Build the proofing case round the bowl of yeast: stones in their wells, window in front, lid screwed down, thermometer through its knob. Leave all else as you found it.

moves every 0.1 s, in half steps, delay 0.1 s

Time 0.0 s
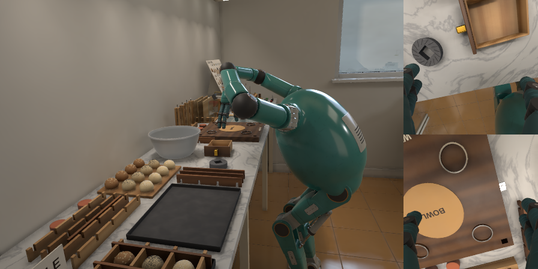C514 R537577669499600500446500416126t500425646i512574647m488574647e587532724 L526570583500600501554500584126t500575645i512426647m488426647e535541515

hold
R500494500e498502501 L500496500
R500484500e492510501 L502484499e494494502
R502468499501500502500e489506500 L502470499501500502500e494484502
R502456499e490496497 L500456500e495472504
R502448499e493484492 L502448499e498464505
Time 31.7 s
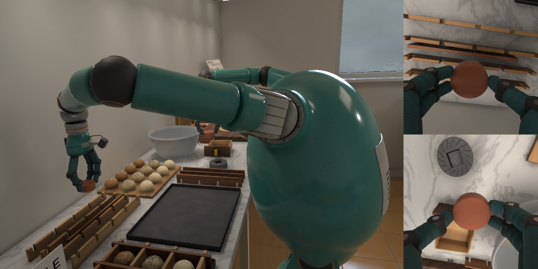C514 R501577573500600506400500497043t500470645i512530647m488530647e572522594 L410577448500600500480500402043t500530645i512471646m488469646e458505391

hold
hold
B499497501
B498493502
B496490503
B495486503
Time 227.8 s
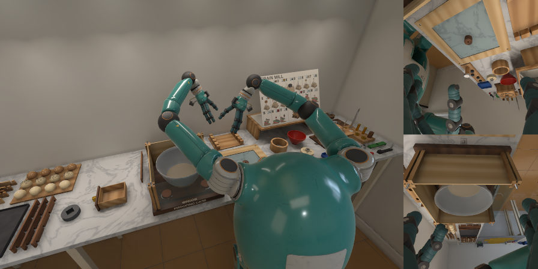C533 R528621460447582479537500407126t500425645i512574646m488574646e624606459 L515621487555582486525500597126t500575645i512426646m488426647e461598426

B500481479
B500485483
B500489487
B500493492
hold
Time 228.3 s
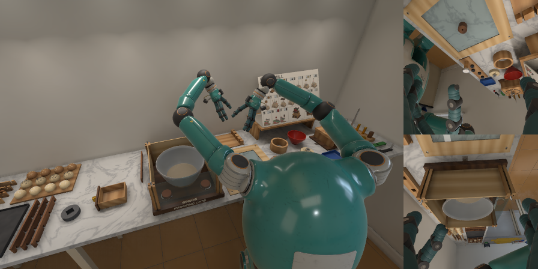C533 R543621464445582483530500405126t500425645i512574646m488574646e640606456 L532621491554582482531500595126t500575645i512426646m488426647e475598435

hold
hold
hold
hold
hold
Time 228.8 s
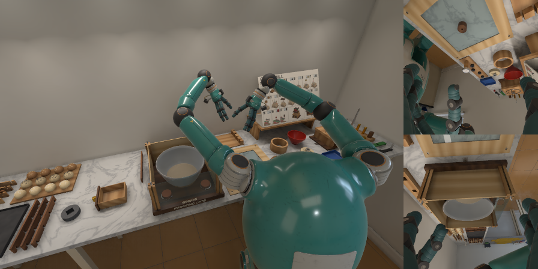C533 R543621464446582483530500405126t500425645i512574646m488574646e641606455 L532621491554582482531500595126t500575645i512426646m488426647e476598435

hold
hold
R519506498501500496500
R542514497502500490500
R566522498505500485500
R583528496506500481500 L502502498t500495500i500505500m500504500
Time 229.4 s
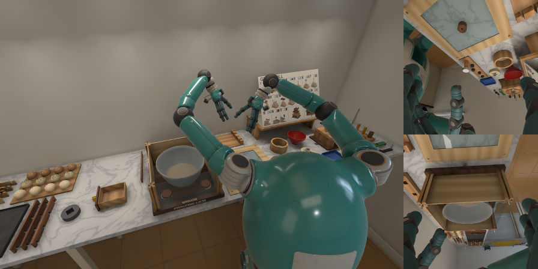C533 R548623463448584484530500405126t500425645i512574646m488574646e644606455 L532621491554582482531500595126t500575645i512426646m488426647e476598435

R593532494505500479500e565500492 L508516493503506503500t500487500i500513500m500512500
R600534494505500477500e568498489 L517534489507514508500t500488500i500512500m500512500
R600536494505500477500e567498486 L529556482511524513500t500490500i500511500m500511500
R599538495505500477500 L541578474516532518500t500493500i500511500m500511500
R599536495506500475500 L546592467520538521500t500494500i500512500m500511500
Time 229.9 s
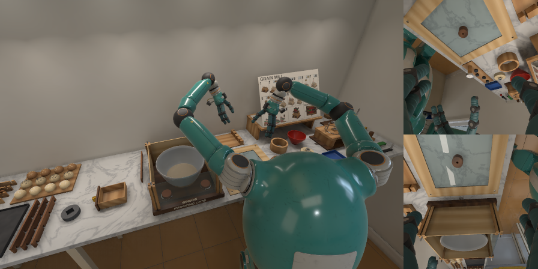C533 R573632463465593489530500404126t500425645i512574646m488574646e662606453 L535628489548586481540497591106t500562646i512439647m488439647e476600436

R599536495506500475500 L549600466520542521500t500495500i500512500m500511500
R600536494507500477500 L551604464522544521500t500494500i500512500m500511500
R600536494507500477500 L553606463521544523500t500493500i500512500m500511500
R595536495505500477500e556498471 L553606463521544523500t500492500i500505500m500510500
R587536495505500477500e549496472 L551604464522542521500t500491500i500505500m500505500
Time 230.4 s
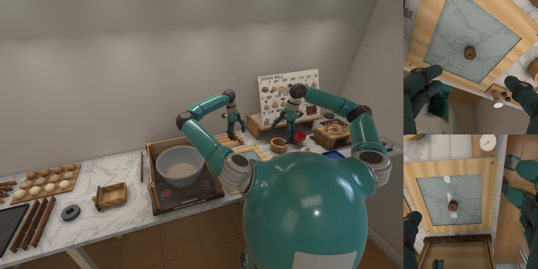C533 R601642462486599496529500404126t500425645i512574646m488574646e679608448 L548655480522596485573494568079t500553646i512457647m488456647e479606440

R566530496504500482500e538490476 L544596467520538519500t500491500m500503500
R542524497503500488500e525482481 L537584471517534516500t500496500i500501500m500501500
R519514498e513484489 L527562479513526513500t500495499i500507499m500508499
L517542487508516508500t500498500i500501500m500501500
R500500500 L508522493505508503500t500493499i500505499m500505499
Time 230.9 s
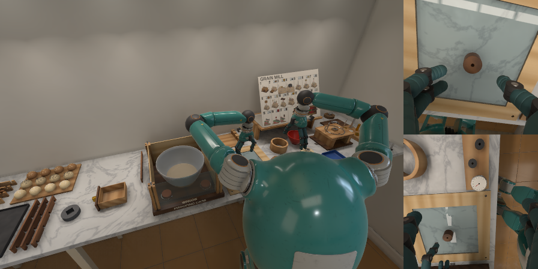C533 R616649461499600500529500404126t500425645i512574646m488574646e688605442 L559679473502600498592499540063t500543646i512462647m488462647e488613447

Lt500498500i500498500m500497500
L500500500
hold
L500502500t500497500i500501500m500501500
L502516500t500495500i500504500m500504500
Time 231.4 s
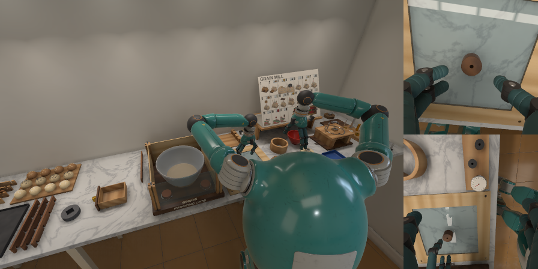C533 R616649461499600499529500404126t500425645i512574646m488574646e688605442 L560682472500600501593499536059t500539645i512463646m488463646e489615447

L502532500498500500500t500497500i500503500m500503500e507510504
L502548498t500495500i500504500m500504500
L504554501t500486497i500511498m500511498
L502552498t500496500i500503500m500503500
L502544498t500503501i500498501m500499501
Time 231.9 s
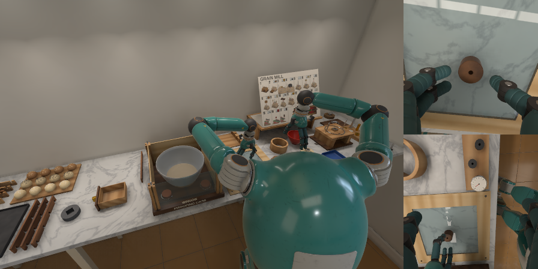C533 R616649461499600499529500404126t500425645i512574646m488574646e688605442 L560691472501600500593500536046t500531645i512469646m488468646e490619448

L500534500i500495501m500495501
L500526500
L500514500500500500500
hold
hold
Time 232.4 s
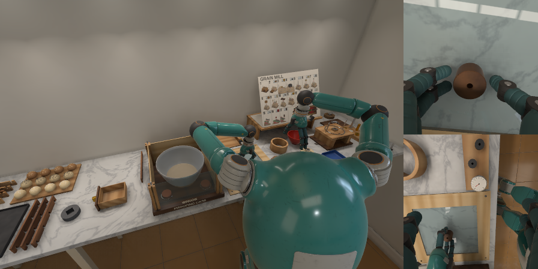C533 R616649461499600499529500404126t500425645i512574646m488574646e688605442 L561700472501600500593500536050t500534646i512467646m488467647e491624449

L500500500t500495500i500504500m500504500
Li500505500m500505500
Lt500494500m500505500
Lt500494500i500505500m500505500
Lt500494500i500505500m500505500
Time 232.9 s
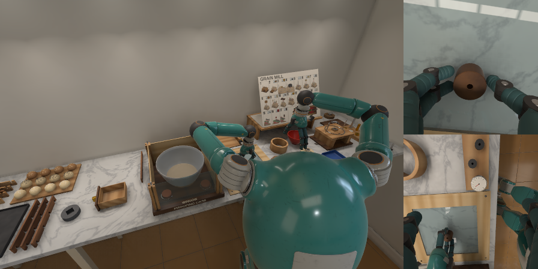C533 R616649461499600499529500404126t500425645i512574646m488574646e688605442 L561700472501600500593500536040t500529646i512471646m488471647e491624449

Lt500494500i500505500m500505500
Lt500499499i500505500m500505500
Lt500500499i500505500m500505500
Lt500492498i500504499m500505499
Lt500478493i500512496m500513496
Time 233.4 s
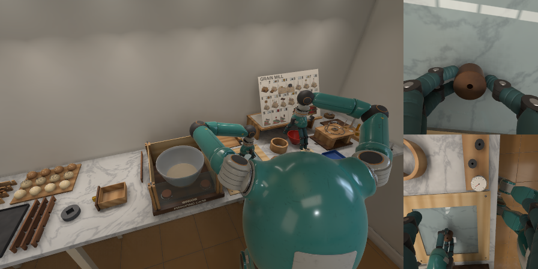C533 R616649461499600499529500404126t500425645i512574646m488574646e688605442 L561700472500600500593500536033t500527646i512477647m488476647e491624449

Lt500467485i500520492m500521491
Lt500465483i500523491m500524490
Li500524490m500525489
Lm500526490
hold
Li500524491
hold
R500498500 L500496500
R504486501 L500480500
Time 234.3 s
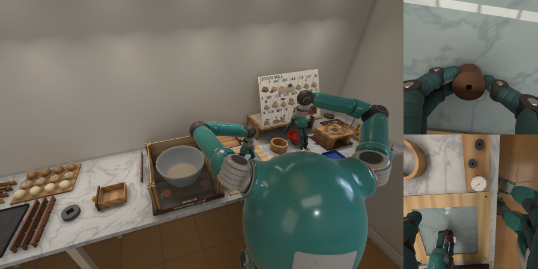C533 R616649461499600499529500404126t500425645i512574646m488574646e688605442 L561700472500600500593500536028t500523645i512478646m488477646e491624449

R507470504 L500456500500500500500
R514456503 L502426502
R516446502e503464486 L502406502
R516442503e502452482 L502392500
R516442503e502456482 L500388500
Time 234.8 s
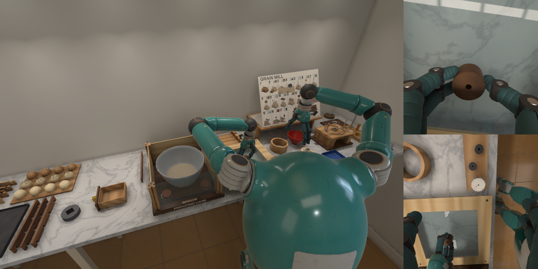C533 R619640462499600499529500404126t500425645i512574646m488574646e689600440 L560687472500600500593500537028t500523645i512477646m488476647e490617448

R516444503e500456480 L500388500
R515444505e500460482 L500392500
R515442505e498462483 L498392502
R511444505e496460483 L492396500
R491444504499500504500e486464491 L483392502
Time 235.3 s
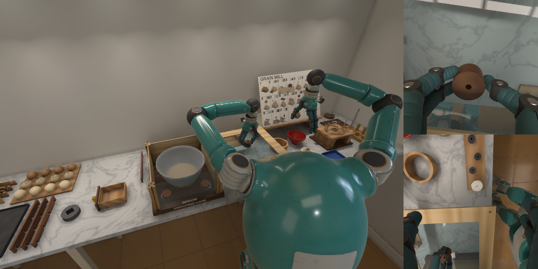C533 R623625463499600499529499404126t500425645i512574646m488574646e689589435 L560658472500600499593500536028t500522645i512477646m488476647e490602445

R469454503498500510500e476478505 L469398501
R448476503497500514500e470490516 L449410499
R434494504495500513500e466498523 L431426499
R426504502495500515500e466504525 L414450499
R426508502497500516500e466508525 L402472499500498500500t500468485i500525490m500527489
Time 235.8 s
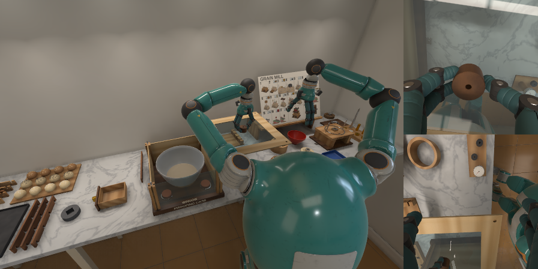C533 R614615464491600497529499404126t500425645i512574646m488574646e683583436 L550633472501600499593500536028t500522645i512477646m488476647e484591438

R426506500497500516500e466506523 L397490495
R426508500497500516500e464508523 L397504492
R428510500497500516500e464510523 L396512487
R428504502497500516500e465506519 L397506483
R428508502495500515500e462518524 L398510477
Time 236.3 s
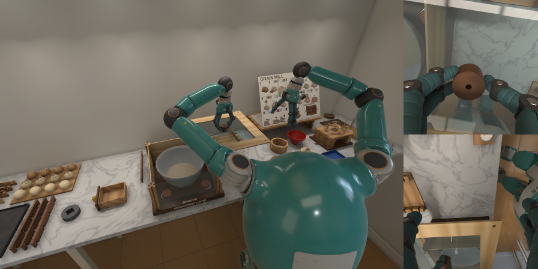C533 R593617464477597493529500404126t500425645i512574646m488574646e673585442 L522632470501600500593499537028t500522645i512477646m488476647e466593423

R426508500497500516500e461524526 L402510472
R426506500496500518500e463518520 L403506466
R428510502494500517500 L404510460
R428506500497500516500 L407508457
R428508500497500516500 L410508453
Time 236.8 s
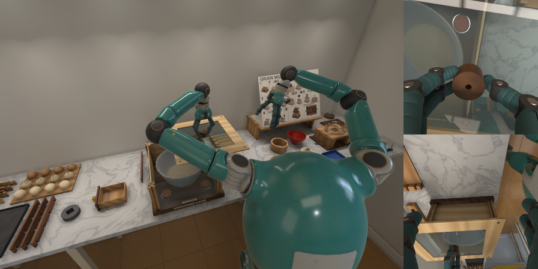C533 R573619464464592488530499405126t500425645i512574646m488574646e662590449 L495636462501600500593499537028t500522645i512477646m488476647e453596402

R428508500497500516500 L411508449
R428508502497500516500e459512511 L411508449
R430506501497500516500 L413512450
R436506500497500514500 L424516456
R449506501497500512500 L453524473
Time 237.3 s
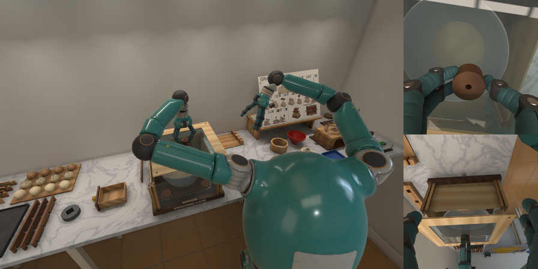C533 R553621464451586484530499405126t500425645i512574646m488574646e650594452 L471639449501600500593499537028t500522645i512477646m488476647e449595378

R465504502498500510500 L484528490
R483502502 L500518500
L504504501
L502496498502500500500
hold
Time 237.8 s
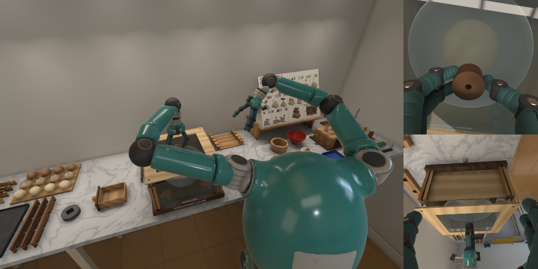C533 R544622464446582483530500405126t500425645i512574646m488574646e645596453 L465645445501600500593499537028t500522645i512477646m488476647e449595372

R500500498
hold
hold
L502496500
L503500503498498502500
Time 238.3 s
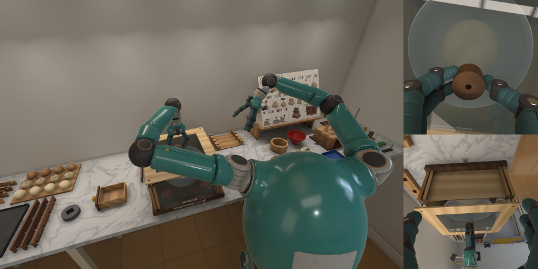C533 R544622464446582483530500405126t500425645i512574646m488574646e645596453 L465645445501600501593499537028t500522645i512477646m488476647e449595372

L505502503
L503502503498498502500
L503500503
L502498500500500502500
L502500500
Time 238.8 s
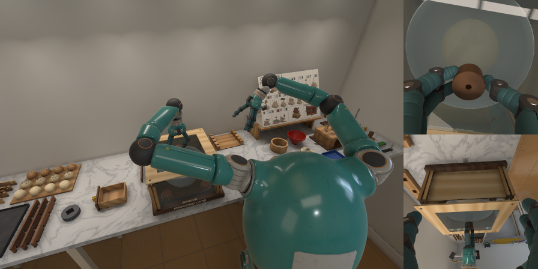C533 R544622464446582483530500405126t500425645i512574646m488574646e645596453 L465647446500600499592501538028t500522645i512477646m488476647e449595374

L500504500
L500506500
L500506500
L500506498
L500508498
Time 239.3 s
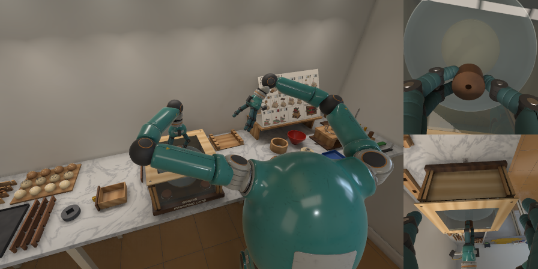C533 R544622464446582483530500405126t500425645i512574646m488574646e645596453 L466649446499600499593501538028t500522645i512477646m488476647e449595374

L502508498
L502508500
L500506500
L500506500
L500504498
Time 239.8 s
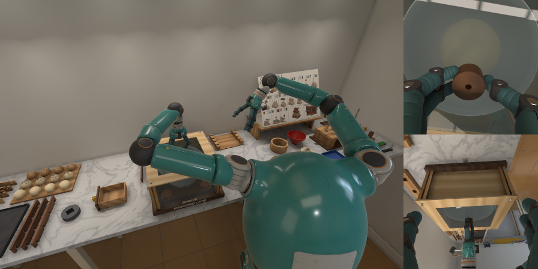C533 R544622464446582483530500405126t500425645i512574646m488574646e645596453 L466652446499600499592501538028t500522645i512477646m488476647e449595374

hold
Lt500469485i500525489m500528488
hold
hold
L500496500
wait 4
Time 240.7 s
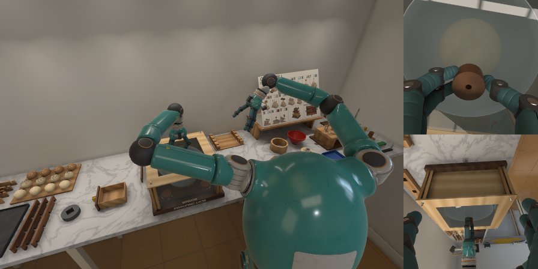C533 R544622464446582483530500405126t500425645i512574646m488574646e645596453 L466653446499600499592501538028t500522645i512478646m488476647e449595373

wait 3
L500500500t500478491i500518493m500520492
Lt500493498i500505498m500506498
Lt500501500i500499500m500499500
Lt500502500i500498500m500498500
Lt500503500i500497500m500497500
Lt500504500i500496500m500496500
Lt500511500i500490500m500491500
Lt500509500i500492500m500493500
Lt500506500i500495500
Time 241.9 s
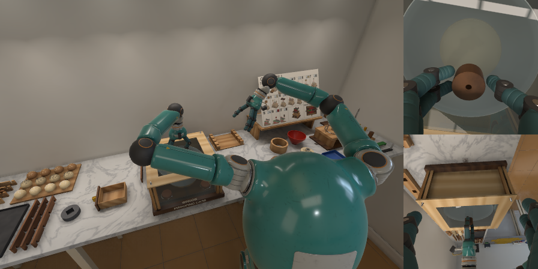C533 R544622464446582483530500405126t500425645i512574646m488574646e645596453 L465653446499600499592501538046t500532646i512469646m488469647e449595373

hold
R504500499 L500496500
R521498497501502496500 L500480500
R543496493501504494500 L504458501500502500500
R570494489500506490500 L516434502500508500500
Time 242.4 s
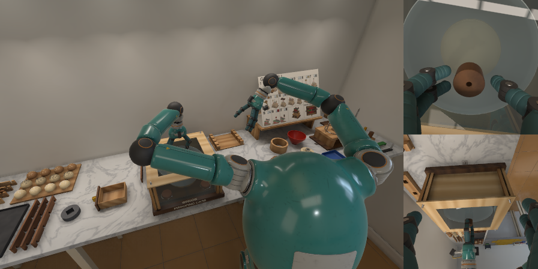C533 R547622464447583483529500404126t500425645i512574646m488574646e646596453 L465650446499600499593501538052t500535646i512467646m488466647e449595373

R591496485501508488500e571484485 L536422504500516500500t500495500i500505500m500505500
R600494485501508486500e579480479 L576440509500524500500
R602494484502508484500e575482474 L612468513500528500500t500495500m500505500
R604496484502508484500e574486471 L628486514498528500500t500496499i500503500m500503499
R604494482502508484500e573486467 L630490515500526500500t500489497i500508498m500508498
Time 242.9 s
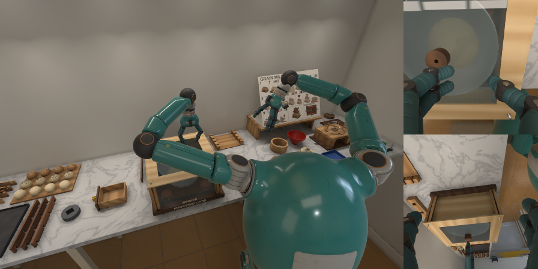C533 R572620460456589489522498402126t500425645i512574646m488574646e665593449 L484635448499600499598501520042t500530646i512471646m488470647e449595382

R604496484500508484500e571490465 L630496513500526498500t500496499i500502499m500503499
R602492484502508484500e568490460 L628496512500526498500t500502501i500499501m500500501
R602492482502508484500e567492456 L628498514498526498500m500497501
R602496484502508484500e564494453 L630500515498526498500i500498501
R602498484499508485500e560496452 L630502515500526498500
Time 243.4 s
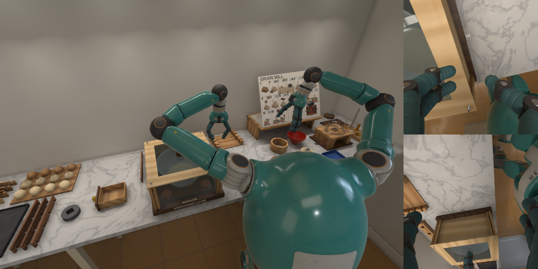C533 R601619456468595493513498401126t500425645i512574646m488574646e685590439 L519634452499600499600501495038t500528645i512472647m488473646e457595410

R602494484501508486500e559496448 L628502514502526498500e583490598
R604496482502508484500e555498447 L628504512500528500500e594490593
R602494482502508484500e549498443 L630504513500530498500e602492584
R604496484500508484500e548500441 L630508513500530498500e608498575
R604498484500508484500 L628512514500530498500e612502566
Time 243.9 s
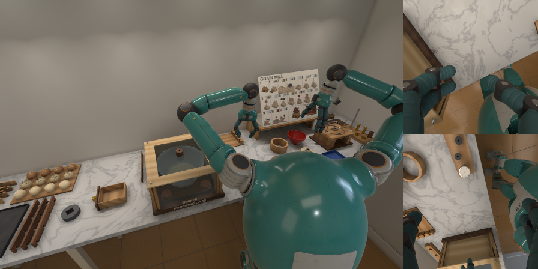C533 R629618452481598497505498400126t500425645i512574646m488574646e701589424 L554635455499600500595501469039t500529646i512472647m488472646e480593437

R602498484502508484500 L628512514500532498500e615502554
R600498483502510484500 L628516514500534498500e620506543
R596498482502508484500 L626518512502536498500
R587502485501508486500 L626522512502538498500
R568508490501506488500 L626530514500542498500
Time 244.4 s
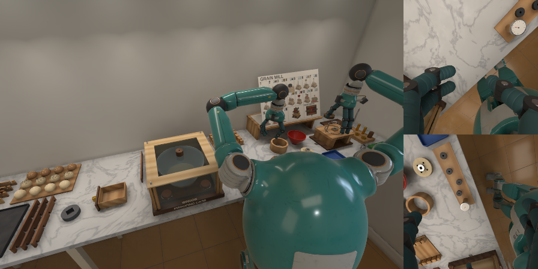C533 R656617449495600499497499400126t500425645i512574646m488574646e712590407 L589639459499600500581501441039t500529646i512472647m488472646e512594451

R544506493500504492500 L624536513500544498500
R521504497 L618548514500546498500
L608562512500546498500
L596582511502544498500
L580598510502542498500
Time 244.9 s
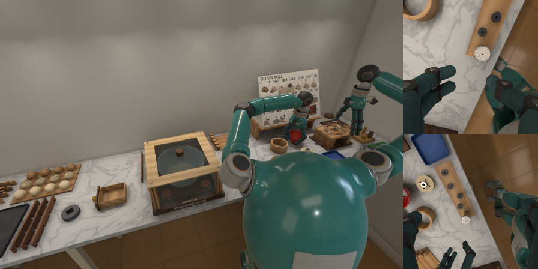C533 R665619447499600499494499400126t500425645i512574646m488574646e715592401 L620653462499600499551500414039t500529646i512472647m488472646e544602452

L560612507500538498500
L542620505500534498500
L524614503500528498500
L510600502500522498500
L502576500500514498500
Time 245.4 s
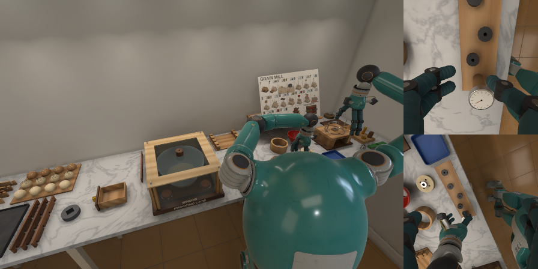C533 R665619448499600499494499400126t500425645i512574646m488574646e715592401 L633682464499600500521500402039t500529646i512472647m488472646e560618449

L500552500500508498500
L500526500
hold
hold
L500500500t500499500i500501500m500501500
L503510495t500497500i500502500m500502500
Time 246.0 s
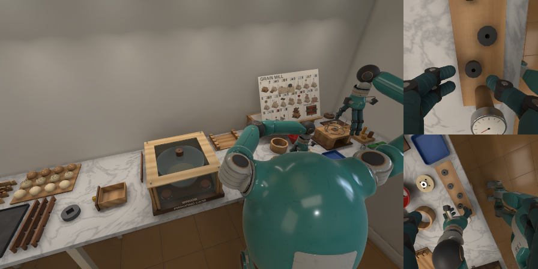C533 R665619448499600499494499400126t500425645i512574646m488574646e715592401 L633692464501600500516500401039t500529646i512472647m488472646e560625449

L506522491t500493498i500505499m500505499
L506528493t500498500i500502500m500502500
L503530497t500501500
L500526498502500500500
L500520500
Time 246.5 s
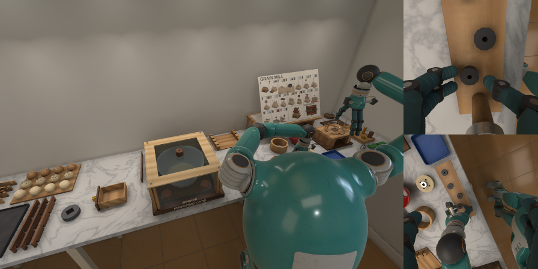C533 R665619448499600499494499400126t500425645i512574646m488574646e715592401 L634697463500600500516500401033t500525645i512475646m488475646e561628448

L500512500
hold
hold
Lt500497500i500504500m500504500
Lt500496500i500505500
Lt500496500i500505500m500505500
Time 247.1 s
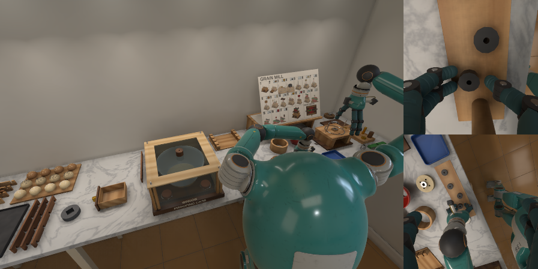C533 R665619448499600499494499400126t500425645i512574646m488574646e715592401 L634700463500600501516501401034t500526645i512476647m488475646e562630447

Lt500496500i500505500m500505500
Lt500496500i500505500m500505500
Lt500496500i500505500m500505500
Lt500501500i500505500m500501500
Lt500498499i500502499m500501499
